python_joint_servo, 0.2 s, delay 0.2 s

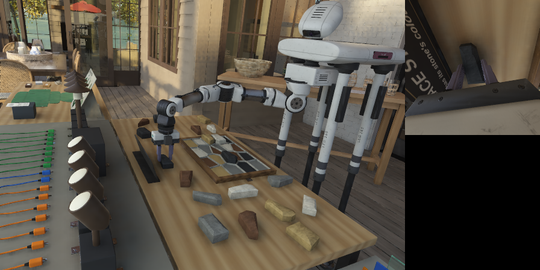R joints 27 95 -102 55 101 -83 117, 913 -3 30, 0 0 -100, -100 1 0, 39. Torso joints 585. Base. Camera 1273 1068 564, -42 -84 -35, -90 42 8
arm.servo_j([0.471, 1.655, -1.774, 0.955, 1.756, -1.452, 2.043])
arm.gripper.move(0.039)
torso.move(0.585)
base.move(0.000, 0.000, 0.000)

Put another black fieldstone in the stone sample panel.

arm.servo_j([0.477, 1.714, -1.767, 0.964, 1.798, -1.489, 2.044])
arm.gripper.move(0.028)
